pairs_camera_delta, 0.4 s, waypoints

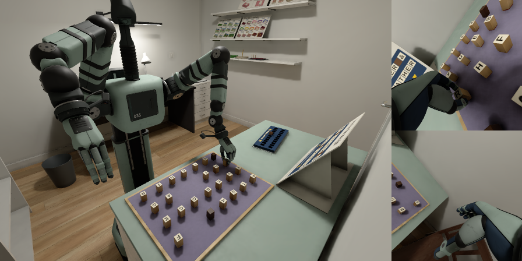R -221 79 422, 1 89 45, 67 33 -67, 81, tips 13 -10 103, 18 89 104, 3 90 105, -11 90 102. L 147 147 874, 1 89 46, -61 -36 71, 7, tips 13 -25 104, 13 -53 105, 6 -37 60, -8 -34 54. Base. Camera 561, -1 -89 -45

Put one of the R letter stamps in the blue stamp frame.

R: position x=+0 y=+0 z=+0 rotation rx=+0.0 ry=+0.0 rz=-0.1 | L: position x=+14 y=-41 z=-6 grip=-7 thumb thumb_x=+2 thumb_y=-15 thumb_z=-5 index index_x=+3 index_y=+16 index_z=-6 middle middle_x=+0 middle_y=+0 middle_z=-3 ring ring_x=+0 ring_y=+0 ring_z=-3 | base forward=+0 left=+0 turn_left=+0.0
